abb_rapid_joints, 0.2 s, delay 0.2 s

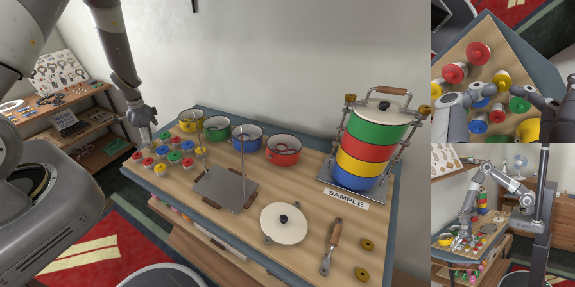R joints -13 50 26 111 -51 34 8, 470 281 71, 0 0 -100, 62 79 0, 22, tips 0 -24 158, 30 125 157, 0 21 160, -30 125 157. Torso joints 865. Base. Camera 115 -411 582, 58 52 -62, 60 -79 -11
MoveAbsJ [-12.8,50.1,25.6,110.7,-51.0,33.7,8.1], vmax, fine, tool0;
g_MoveTo 21.5;
Set_thumb [0.0,-23.5,157.9];
Set_index [30.3,124.7,156.5];
Set_middle [0.0,21.3,159.6];
Set_ring [-30.3,124.7,156.5];
Set_torso [865.4];
Set_base [0.0,0.0,0.0];

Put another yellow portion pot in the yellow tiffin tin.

MoveAbsJ [-13.8,51.6,24.4,110.1,-51.6,32.1,9.4], vmax, fine, tool0;
g_MoveTo 11.7;
Set_thumb [0.0,-22.2,157.9];
Set_index [30.3,124.8,156.5];
Set_middle [0.0,13.9,160.1];
Set_ring [-30.3,124.8,156.4];
Set_base [-0.2,0.0,0.0];
